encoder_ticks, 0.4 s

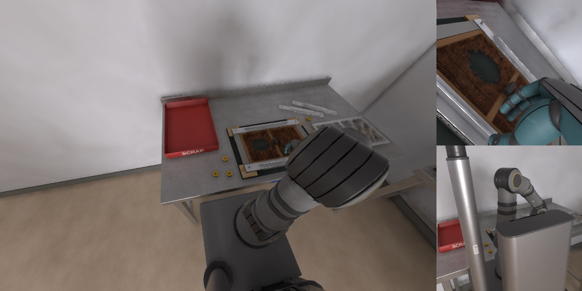R joints 72 -1 7 134 53 43 -103, 284 -239 75, 0 0 -100, 100 0 0, 28, tips 12 19 105, 20 60 105, 5 60 106. Torso joints 522. Base. Head -12 54. Camera 10 143 629, 57 -12 -81, -20 -98 0
2865,2032,2129,3578,2653,2536,871,28,12,19,105,20,60,105,5,60,106,522,0,0,2048,1917,2667

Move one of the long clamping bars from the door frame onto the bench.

2863,2060,2129,3582,2678,2514,836,16,12,26,105,20,55,105,5,54,106,522,0,0,2048,1915,2667
